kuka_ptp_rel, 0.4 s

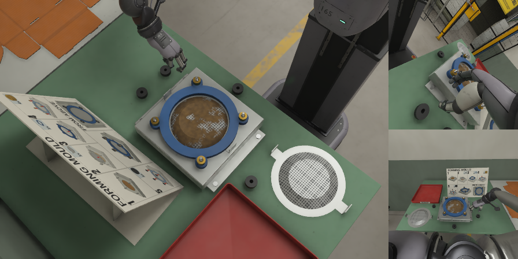R joints 119 81 43 99 -49 -65 -91, 394 -286 96, 0 0 -100, -3 100 0, 41, tips 13 12 105, 21 67 105, 6 66 105, -9 34 54. Torso joints 805. Base. Camera 768 176 991, -27 -29 -92, -68 74 -3

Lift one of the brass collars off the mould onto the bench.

PTP_REL {A1 -0.82, A2 -4.25, A3 -1.03, A4 8.27, A5 -1.74, A6 9.23, A7 8.99}
GRIP(41.7)
SET_index({index_x -1.0, index_y -0.2, index_z 0.0})
